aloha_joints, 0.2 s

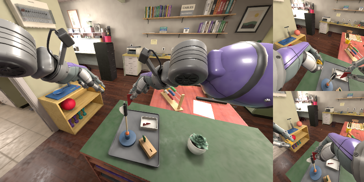R joints 124 35 -80 121 66 -66 100, 475 63 1107, -4 56 -82, 100 8 0, 0, tips 15 39 124, 24 50 126, 6 52 125, -10 43 56. L joints -10 108 61 137 -106 67 -68, 466 187 1137, 28 -50 -82, -86 -51 2, 10, tips 15 -32 124, 24 -57 126, 6 -58 125, -11 -43 56. Torso joints 409. Base. Camera 183 11 1311, 84 11 -53, 13 -99 0
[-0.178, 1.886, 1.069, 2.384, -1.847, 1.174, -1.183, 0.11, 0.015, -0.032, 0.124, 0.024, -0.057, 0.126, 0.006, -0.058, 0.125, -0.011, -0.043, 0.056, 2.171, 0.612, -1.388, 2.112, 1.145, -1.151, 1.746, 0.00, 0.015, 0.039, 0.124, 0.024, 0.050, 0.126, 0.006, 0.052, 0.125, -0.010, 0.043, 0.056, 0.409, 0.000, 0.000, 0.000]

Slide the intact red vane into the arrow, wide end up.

[-0.179, 1.887, 1.069, 2.384, -1.847, 1.174, -1.182, 0.00, 0.016, -0.044, 0.121, 0.022, -0.049, 0.123, 0.006, -0.055, 0.124, -0.011, -0.043, 0.056, 2.185, 0.569, -1.394, 2.103, 1.094, -1.219, 1.853, 0.00, 0.016, 0.049, 0.121, 0.023, 0.045, 0.124, 0.006, 0.046, 0.122, -0.010, 0.043, 0.056, 0.409, 0.000, 0.000, 0.000]
